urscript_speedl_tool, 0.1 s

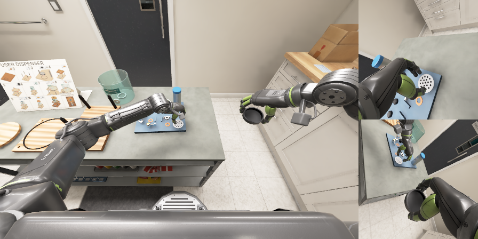R 290 360 308, 12 98 13, -71 -1 71, 69, tips 15 3 125, 23 87 126, 6 87 125, -10 43 55, -22 42 51. L -7 532 421, -1 100 -1, -61 -1 -79, 38, tips 15 -20 124, 23 -73 125, 6 -73 125, -10 -41 66, -21 -39 60. Base. Head 0 52. Camera 603, 0 78 62, 100 0 0

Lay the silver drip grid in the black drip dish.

speedl(in_tool([0.000, 0.000, 0.000, 0.00, 0.00, 0.00]), a=5) # right
rq_move(112) # right
set_thumb([0.000, 0.000, 0.000]) # right
set_index([0.000, 0.000, 0.000]) # right
set_middle([0.000, 0.000, 0.000]) # right
set_ring([0.000, 0.000, 0.000]) # right
set_little([0.000, 0.000, 0.000]) # right
speedl(in_tool([-0.001, 0.006, 0.056, 0.02, 0.04, 0.00]), a=5) # left
rq_move(144) # left
set_thumb([0.001, 0.052, 0.001]) # left
set_index([0.000, -0.055, 0.000]) # left
set_middle([0.000, -0.051, 0.005]) # left
set_ring([0.000, 0.000, 0.000]) # left
set_little([0.000, 0.000, 0.000]) # left
set_base([0.000, 0.000, 0.00])
set_head([0.00, 0.00])
